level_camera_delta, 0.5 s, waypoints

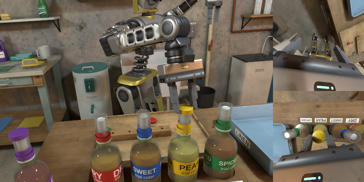R 117 260 500, 10 96 -28, -95 1 -32, 41. L 402 102 1160, 0 100 0, -57 0 -82, 110. Base. Camera 529, -2 38 92, 100 5 0

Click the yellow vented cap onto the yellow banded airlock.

R501499500500500500517 L501500496500500500500 B500500500
